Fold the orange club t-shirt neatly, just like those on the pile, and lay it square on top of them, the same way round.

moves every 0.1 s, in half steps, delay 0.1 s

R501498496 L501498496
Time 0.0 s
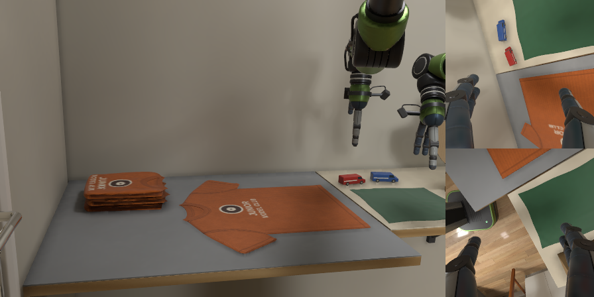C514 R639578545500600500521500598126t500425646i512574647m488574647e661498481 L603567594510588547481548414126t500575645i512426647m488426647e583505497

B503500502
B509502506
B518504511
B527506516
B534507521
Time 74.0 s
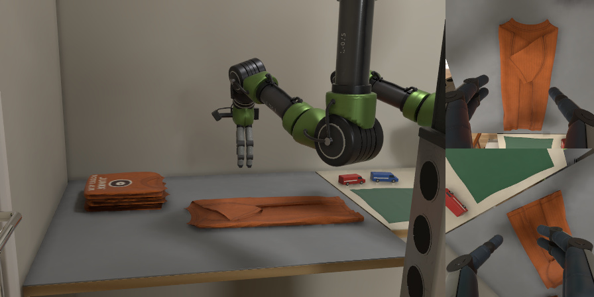C514 R592585586500600501477501403055t500464645i512536646m488536647e645542503 L516583554501600499493501600097t500556646i512443647m488441647e563550468

R502510508507544503500 L522506497502510502500t500502499m500501499
R502510508507544503500t500501500 L522506497502510502500t500499500m500500499
R502512508507544503500t500499500i500499500m500499500 L524508497504510499500t500493500i500507500m500504500
R502512508507544505500t500501500i500500501m500499500 L522508497504510499500t500499500i500499500m500501500
R502512508507542505500t500504500i500497500m500497500 L522508497502510500500t500496500i500502500m500504500
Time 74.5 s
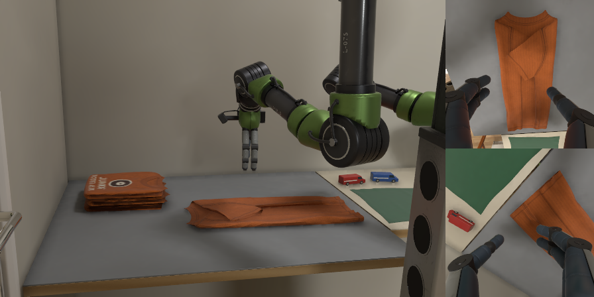C514 R591588588498600507444505417053t500465645i512535647m488535647e641540506 L521585554500600501501499600090t500552646i512446647m488444647e566550464

R502510508507542505500t500501500i500498500m500498500 L521506495502510502500t500502500m500503500
R502510508507542505500t500503500i500497500m500497500 L523506495502510502500t500498500i500502500m500501500
R502510508507544505500t500499500i500499500m500499500 L524506497502510502500t500501500i500502500m500503500
R502512508506544507500 L524506497502510502500t500498500i500501500m500502500
R502510508506544507500t500499500i500499500m500499500 L524508497502510500500t500494500i500504500m500505500
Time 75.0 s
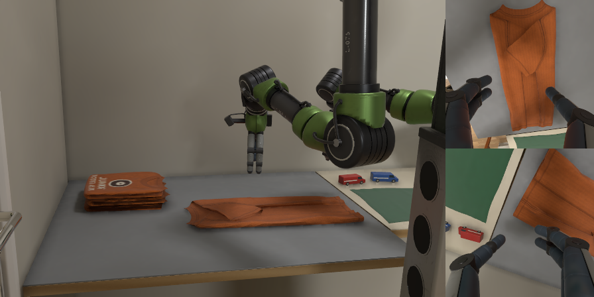C514 R591590590498599512423506437048t500467645i512532647m488532647e638538508 L525587554499600502507498600088t500552646i512447647m488447647e567549462

R502510508506542507500 L524508497502510500500t500499500i500500499m500501500
R502510508506542507500t500501500 L524508497502510500500t500495500i500504500m500505500
R502510508508544508500t500504499i500497499m500497499 L524506497502510502500t500502500i500502500m500502500
R504510507506544509500t500502500i500499500m500499500 L526506496502510502500t500501500i500503500m500503500
R503510505507544511500t500503500i500497500m500497500 L526506496502512502500m500501500
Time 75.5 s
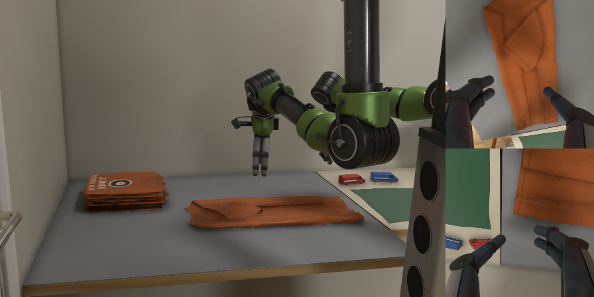C514 R591593592497598518407504465044t500469645i512530646m488530646e635535512 L530588554499600504515496599081t500549646i512450647m488451647e568549459

R504510507507542511500t500500501i500500501m500500501 L526506496502512502500t500499500i500503500m500502500
R502510508507542511500 L526506496502512500500t500497500m500503500
R502510508507542511500t500501500i500499500m500499500 L526506496502512500500t500498500i500503500
R502508508507544513500t500501500m500499500 L526508496502512500500t500497500i500503500m500503500
R504510507507544513500 L526508496502510502500t500492499i500507500m500506500
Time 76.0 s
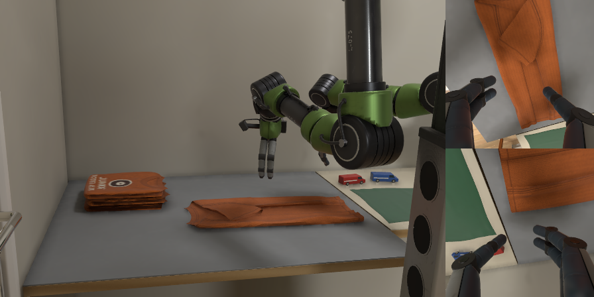C514 R591595594496597524400497496043t500470646i512530647m488529647e633532515 L535590553499600505523495597076t500547646i512454647m488454647e568548456

R504510507507544515500i500499500m500499500 L526506496502510502500t500499500i500502500m500501500
R504510507509542514500t500501500 L526506496502512502500t500494500i500505500m500506500
R502508510509542514500t500505499i500497499m500496499 L526506498502512502500t500501500i500499500m500500499
R502508510510542516500t500501500i500499500m500499500 L528506498502512502500t500499500i500501500m500501500
R504510509508544517500t500504499i500497499m500497499 L528506496502512500500t500501500
